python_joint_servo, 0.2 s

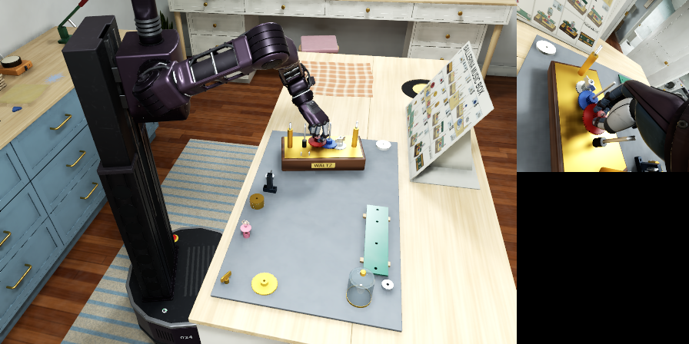R joints 118 12 -137 106 81 -73 141, 516 -99 972, 0 0 -100, 63 -77 0, 8, tips 13 29 105, 21 47 106, 5 52 105, -9 36 47, -18 35 43. Torso joints 683. Base. Camera 302 -1131 1704, 2 77 -64, 100 -6 -5
arm.servo_j([2.058, 0.205, -2.384, 1.845, 1.408, -1.276, 2.455])
arm.gripper.move(0.008)
arm.move_thumb(0.013, 0.029, 0.105)
arm.move_index(0.021, 0.047, 0.106)
arm.move_middle(0.005, 0.052, 0.105)
arm.move_ring(-0.009, 0.036, 0.047)
arm.move_little(-0.018, 0.035, 0.043)
torso.move(0.683)
base.move(0.000, 0.000, 0.000)

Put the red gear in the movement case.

arm.servo_j([2.046, 0.214, -2.374, 1.847, 1.395, -1.288, 2.458])
arm.gripper.move(0.000)
arm.move_thumb(0.014, 0.040, 0.101)
arm.move_index(0.019, 0.041, 0.104)
arm.move_middle(0.005, 0.046, 0.103)
